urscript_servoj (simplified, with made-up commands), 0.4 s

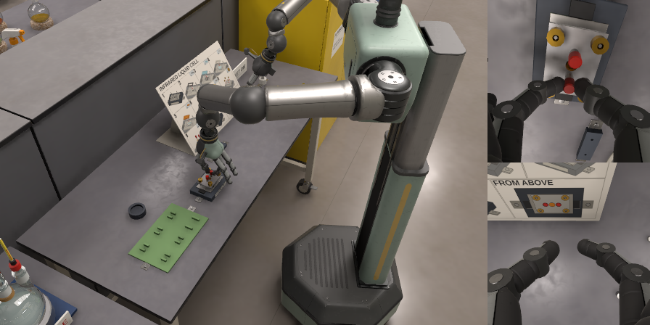R joints 100 75 -119 132 -65 -37 -108, 452 -374 142, 42 -16 -89, -36 -93 0, 17, tips 0 -18 145, 23 103 129, 0 16 146, -23 102 130. L joints 92 14 -118 81 -63 6 -40, 563 85 68, 0 0 -100, 96 -30 0, 7, tips 0 14 144, 23 -81 144, 0 -11 146, -23 -82 144. Torso joints 794. Base. Camera 368 1210 1146, 5 -74 -67, -100 -7 0
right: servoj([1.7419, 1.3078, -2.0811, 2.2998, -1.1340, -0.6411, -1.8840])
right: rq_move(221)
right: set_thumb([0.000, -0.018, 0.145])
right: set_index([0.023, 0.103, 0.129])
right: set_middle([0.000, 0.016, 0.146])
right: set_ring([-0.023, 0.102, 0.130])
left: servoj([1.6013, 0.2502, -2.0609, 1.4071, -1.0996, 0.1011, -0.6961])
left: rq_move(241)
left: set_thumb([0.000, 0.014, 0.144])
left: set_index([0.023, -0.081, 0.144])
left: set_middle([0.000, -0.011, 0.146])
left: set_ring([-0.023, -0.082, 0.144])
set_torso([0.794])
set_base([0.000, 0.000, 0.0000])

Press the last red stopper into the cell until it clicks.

right: servoj([1.7412, 1.3067, -2.0813, 2.2989, -1.1333, -0.6413, -1.8841])
right: set_thumb([0.000, -0.019, 0.145])
left: servoj([1.6030, 0.2505, -2.0603, 1.4074, -1.1006, 0.1021, -0.6964])
left: rq_move(232)
left: set_thumb([0.000, 0.017, 0.145])
left: set_index([0.023, -0.079, 0.145])
left: set_middle([0.000, -0.014, 0.146])
set_base([0.000, 0.000, -0.0003])
